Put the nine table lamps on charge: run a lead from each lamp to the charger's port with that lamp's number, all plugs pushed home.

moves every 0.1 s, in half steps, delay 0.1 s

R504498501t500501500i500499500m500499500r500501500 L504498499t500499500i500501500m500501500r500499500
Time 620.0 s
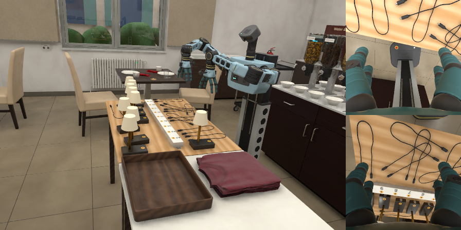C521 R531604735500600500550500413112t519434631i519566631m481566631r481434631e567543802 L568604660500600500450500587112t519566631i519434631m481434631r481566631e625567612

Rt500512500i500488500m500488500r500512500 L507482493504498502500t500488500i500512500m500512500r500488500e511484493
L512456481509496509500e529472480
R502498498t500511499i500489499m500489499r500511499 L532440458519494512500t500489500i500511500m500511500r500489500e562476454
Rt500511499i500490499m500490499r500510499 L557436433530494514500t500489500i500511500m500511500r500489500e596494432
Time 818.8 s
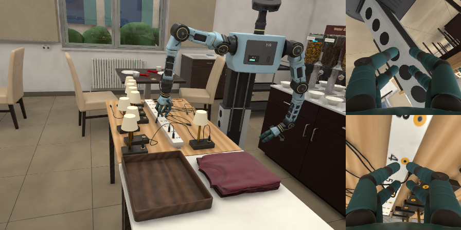C521 R494643630492597523417507445013t518485631i519514631m481514631r481486631e512514614 L686699675423563499457447427017t519517631i519483631m481484631r481517631e723589663

hold
hold
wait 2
R511476493498506500500
R518450486496510501500
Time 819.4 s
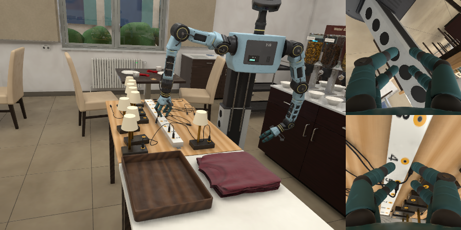C521 R494643630492597523417507445025t518479631i519521631m481521631r481479631e512514614 L686699675423563499457447427017t519517631i519483631m481484631r481517631e723589663

R516412488490506501500
R506386497484500498500
R486376512479494493500e523384636 L502500500
R468378526475490489500e528402687
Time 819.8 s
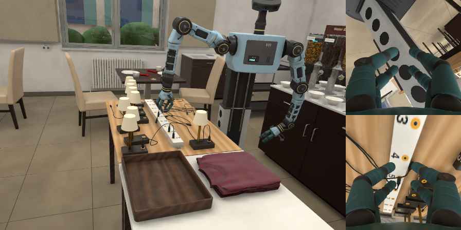C521 R495629628492598518416503446025t518479631i519521631m481521631r481479631e516498621 L686699675423563499457447427017t519517631i519483631m481484631r481517631e723589663

R453384538474490484500e537434713
R440388543472490480500e547468714
R440390543472490480500e550492686
R446392539474490481500e550504646
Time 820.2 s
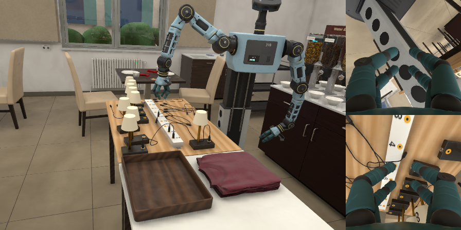C521 R488612632496600506419501442026t518479631i519521631m481521631r481479631e521489645 L686699675423563499457447427017t519517631i519483631m481484631r481517631e723589663

R457406535478492483500e539500586
R467426534482496486500e524490531
R479450525487498488500e512486502
Re505488493
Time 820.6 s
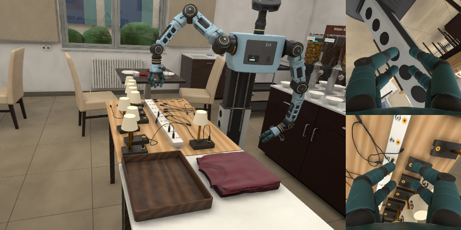C521 R480596639507599492421500438026t518479631i519521631m481521631r481479631e528488662 L686699675423563499457447427017t519517631i519483631m481484631r481517631e723589663

R495488505496500498500
hold
hold
hold
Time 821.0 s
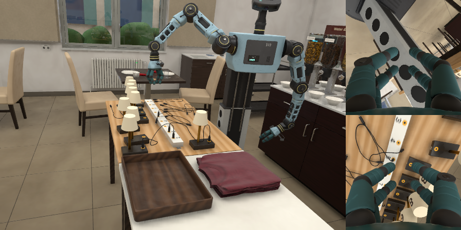C521 R479593640509599490422500438026t518479631i519521631m481521631r481479631e528487662 L686699675423563499457447427017t519517631i519483631m481484631r481517631e723589663

hold
R500498500502496502500
R497502506505484507500
R492506515514462514500
R484508526523432521500e499488476
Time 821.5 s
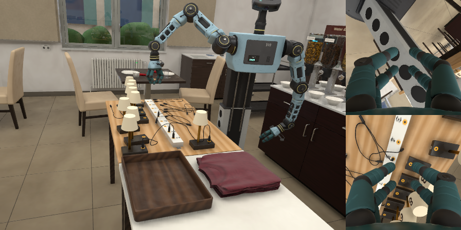C521 R479593640508599491423500436026t518479631i519521631m481521631r481479631e528487662 L686699675423563499457447427017t519517631i519483631m481484631r481517631e723589663

R476508531533398528500e499482464
R466506528542366532500e498478453
R459502517550336531500e497476445
R446494499557310530500e498476439
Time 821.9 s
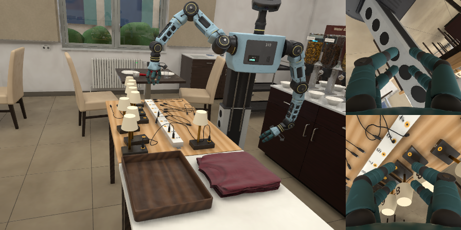C521 R474595646491599509470506405026t518479631i519521631m481521631r481479631e528484655 L686699675423563499457447427017t519517631i519483631m481484631r481517631e723589663

R437484474561290526500e500476436
R440480446566274521500e503478432
R460484418571264513500e503480430
R486494405574258506500
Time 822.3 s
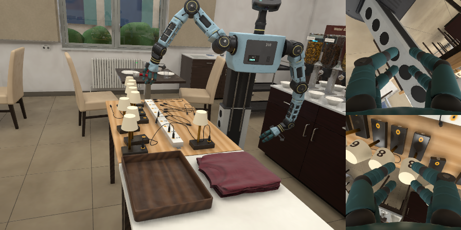C521 R463593642461591514568539438026t518479631i519521631m481521631r481479631e528480646 L686699675423563499457447427017t519517631i519483631m481484631r481517631e723589663

R508502410573254497500
R531506433568258487500
R558510469564272472500e504500406
R584512509558294459500e503506412
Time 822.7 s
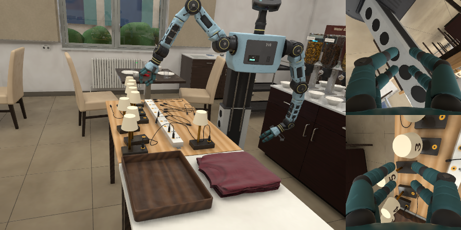C521 R463593629458590492568537563026t518479631i519521631m481521631r481479631e528479632 L686699675423563499457447427017t519517631i519483631m481484631r481517631e722589663

R598508541553324450500e503512418
R597502559543358447500e501516432
R585494563535392450500e501516446
R562490552525426461500
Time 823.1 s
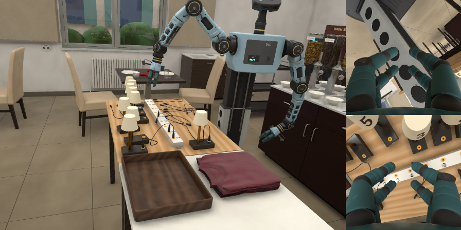C521 R478594633490599494490505599026t518479631i519521631m481521631r481479631e529480620 L686699675423563499457447427017t519517631i519483631m481484631r481517631e723589663

R538490533516458474500
R520494517
hold
hold
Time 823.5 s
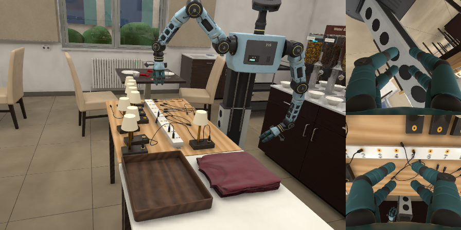C521 R484593639505600501466500594026t518479631i519521631m481521631r481479631e529481618 L686699675423563499457447427017t519517631i519483631m481484631r481517631e723589663

hold
R502504500500498500500
R506526501500496500500
R510556501500494502500
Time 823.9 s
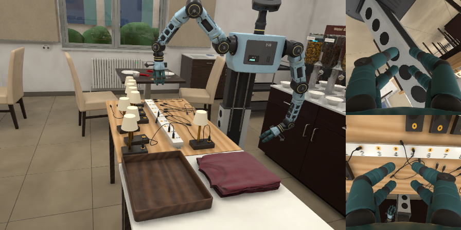C521 R485594639506600502465500594026t518479631i519521631m481521631r481479631e528482618 L686699675423563499457447427017t519517631i519483631m481484631r481517631e723589663

R505590495497496510500
R496614487494502517500
R485628476493508521500
R480636471493510521500
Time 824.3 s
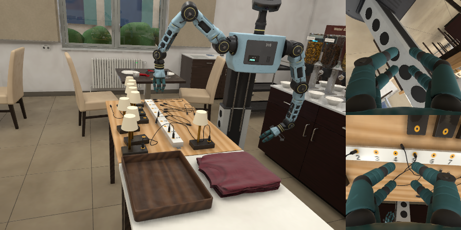C521 R484610638500600500465500593026t518479631i519521631m481521631r481479631e520489624 L686699675423563499457447427017t519517631i519483631m481484631r481517631e723589663

R481640477496510514500
R483644488e441620517
R486636496500504502500e453622508
R488624502
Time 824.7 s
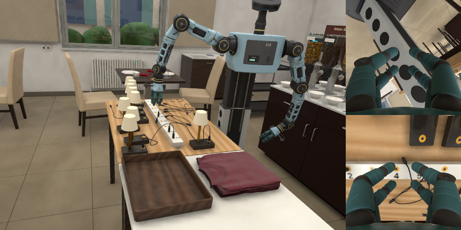C521 R481633635495600498469500595026t518479631i519521631m481521631r481479631e511507627 L686699675423563499457447427017t519517631i519483631m481484631r481517631e723589663

R491602505500498500500
R494580503
R498552502
R498526500502498502500
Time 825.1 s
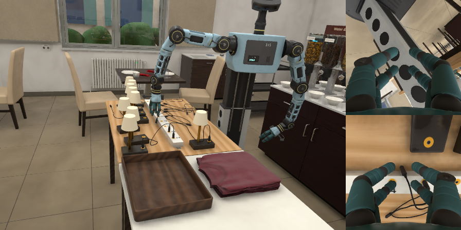C521 R480647636496600498468501595026t518479631i519521631m481521631r481479631e508521628 L686699675423563499457447427017t519517631i519483631m481484631r481517631e723589663

hold
hold
hold
hold
R504514502498502504500
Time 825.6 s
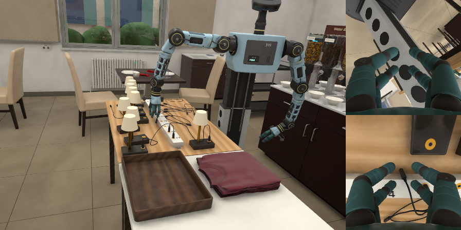C521 R480648636495600499467500594026t518479631i519521631m481521631r481479631e508522628 L686699675423563499457447427017t519517631i519483631m481484631r481517631e723589663

R506530503497504508500
R505540505
R506540503
R502532500
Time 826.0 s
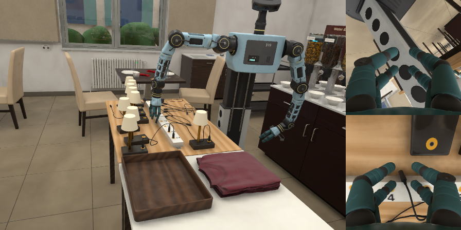C521 R480653636493600498469500595026t518479631i519521631m481521631r481479631e507526629 L686699675423563499457447427017t519517631i519483631m481484631r481517631e723589663

R504524501
R502514498
hold
hold
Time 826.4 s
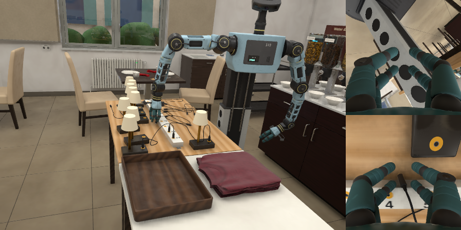C521 R480657636492600498469500595026t518479631i519521631m481521631r481479631e507530628 L686699675423563499457447427017t519517631i519483631m481484631r481517631e723589663

Rt500506500i500494500m500494500r500504501
hold
Rt500506500m500494500r500505500
Rt500506500i500494500m500494500r500506500
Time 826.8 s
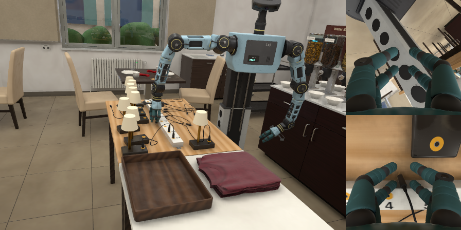C521 R480657636492600498469500595016t518484631i519517631m481517632r481481632e507530628 L686699675423563499457447427017t519517631i519483631m481484631r481517631e723589663

Rt500506500i500494500m500494500r500506500
Rt500506500i500494500m500494500r500506500
Rt500506500i500494500m500493500
Rt500505500i500494500m500498499r500501499
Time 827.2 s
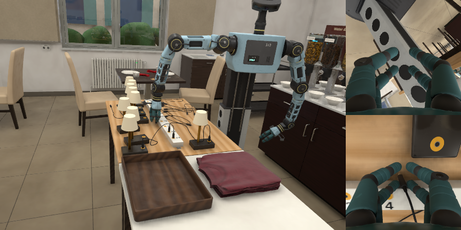C521 R480657636492600498469500595003t518491631i519510631m481513632r481485632e507530628 L686699675423563499457447427017t519517631i519483631m481484631r481517631e723589663

R502498500t500498500i500501500m500497499r500505499
R502488500m500497498r500506499
R500476500i500502499r500507498
R500460500m500496498r500508498
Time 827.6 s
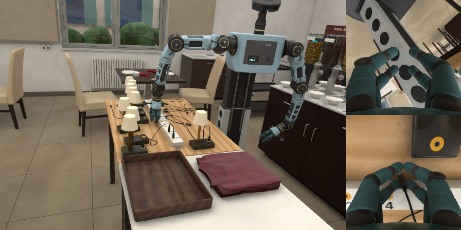C521 R480656636492600498469500595002t518491632i519510631m481513632r481486633e507528628 L686699675423563499457447427017t519517631i519483631m481484631r481517631e723589663

R502450500m500495498
R502444500r500508497
R504446501m500494497
R502460500m500493497r500509496
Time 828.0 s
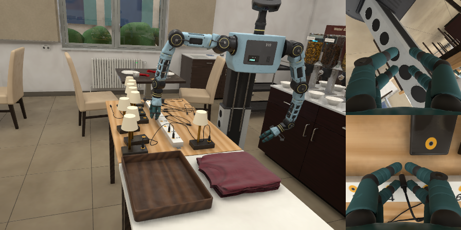C521 R480649636492600498469500595003t518490632i519510631m481513632r481487632e508520630 L686699675423563499457447427017t519517631i519483631m481484631r481517631e723589663

hold
Rm500492497r500509496
Rm500491497
R502498500r500509496
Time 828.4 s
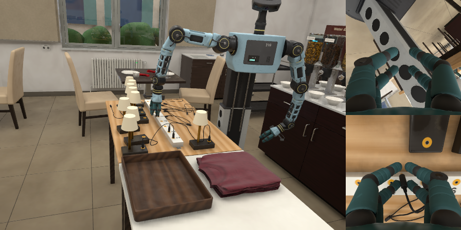C521 R480645636492600498469500595003t518490632i519510631m481513632r481488632e508518630 L686699675423563499457447427017t519517631i519483631m481484631r481517631e723589663

Rm500490497r500510496
hold
R502496500m500489496
R506478501503498494500r500511495
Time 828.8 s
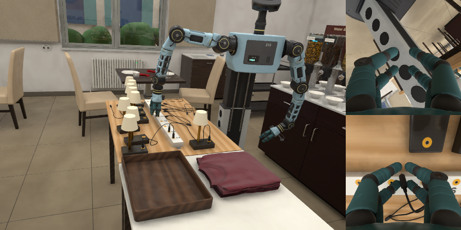C521 R480645636492600498469500595003t518490632i519510631m481513632r481488632e508518630 L686699675423563499457447427017t519517631i519483631m481484631r481517631e723589663

R512462500506498487500m500488495
R527458497511498477500r500512495
R543466494518500470500m500488495
R556482487524500467500m500487496r500513495
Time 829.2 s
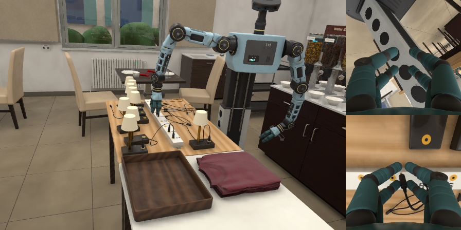C521 R482640636499600501468499595003t518490632i519510631m481512632r481488632e509514624 L686699675423563499457447427017t519517631i519483631m481484631r481517631e723589663

R561496484528502467500m500487495
R551504482530502472500
R535508482529500478500m500486494r500514494
R514518484526500485500
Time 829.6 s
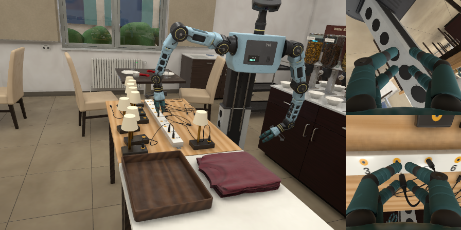C521 R491639633516598515468491594003t518490632i519510631m481512632r481488632e511516615 L686699675423563499457447427017t519517631i519483631m481484631r481517631e723589663

R502528486521498491500r500515493
R497524492515500496500m500485494
Rr500516493
R498504498
